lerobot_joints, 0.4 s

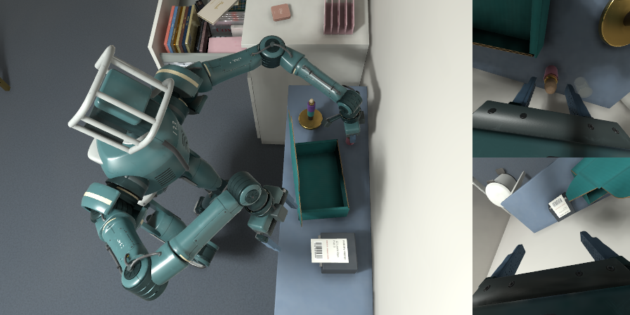R joints 124 26 -95 89 -83 89 -117, 523 -91 386, 44 0 -90, 0 100 0, 110. L joints 88 49 -100 66 88 -73 43, 581 400 76, 12 7 -99, -43 90 1, 57. Torso joints 356. Base. Camera 653 -362 1456, -27 34 -90, 91 40 -13
{"right_j1.pos": 123.6, "right_j2.pos": 26.2, "right_j3.pos": -94.6, "right_j4.pos": 89.1, "right_j5.pos": -83.1, "right_j6.pos": 88.9, "right_j7.pos": -117.5, "right_grip.pos": 100, "left_j1.pos": 88.0, "left_j2.pos": 49.1, "left_j3.pos": -100.4, "left_j4.pos": 65.8, "left_j5.pos": 87.8, "left_j6.pos": -73.0, "left_j7.pos": 43.3, "left_grip.pos": 52, "t1.pos": 355.7, "forward.pos": 0.0, "left.pos": 0.0, "turn_left.pos": 0.0}

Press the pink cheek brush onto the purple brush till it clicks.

{"right_j1.pos": 123.5, "right_j2.pos": 26.2, "right_j3.pos": -94.6, "right_j4.pos": 89.2, "right_j5.pos": -83.2, "right_j6.pos": 88.8, "right_j7.pos": -117.4, "right_grip.pos": 100, "left_j1.pos": 83.4, "left_j2.pos": 45.7, "left_j3.pos": -102.6, "left_j4.pos": 59.9, "left_j5.pos": 88.7, "left_j6.pos": -66.8, "left_j7.pos": 41.5, "left_grip.pos": 52, "t1.pos": 356.2, "forward.pos": 0.0, "left.pos": 0.0, "turn_left.pos": 0.0}
